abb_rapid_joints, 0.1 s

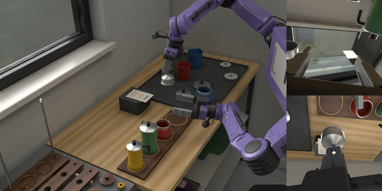R joints 130 26 57 92 -44 -87 -86, 565 -121 263, 25 -7 -97, 24 97 -1, 7. L joints 60 33 82 118 -73 96 -109, 526 16 179, 98 -17 14, 17 98 0, 94. Torso joints 695. Camera 592 1180 940, 5 -85 -52, -100 -3 -5
T_ROB_R: MoveAbsJ [130.0,26.1,57.2,91.8,-43.6,-87.2,-85.8], vmax, fine, tool0;
T_ROB_R: g_MoveTo 6.8;
T_ROB_L: MoveAbsJ [59.8,33.0,82.4,117.6,-72.5,96.2,-109.0], vmax, fine, tool0;
T_ROB_L: g_MoveTo 94.0;
Set_torso [695.2];

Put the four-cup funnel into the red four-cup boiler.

T_ROB_R: MoveAbsJ [125.2,15.5,62.1,81.4,-41.7,-87.2,-91.4], vmax, fine, tool0;
T_ROB_R: g_MoveTo 0.3;
T_ROB_L: MoveAbsJ [59.9,33.1,82.4,117.6,-72.5,96.1,-108.9], vmax, fine, tool0;
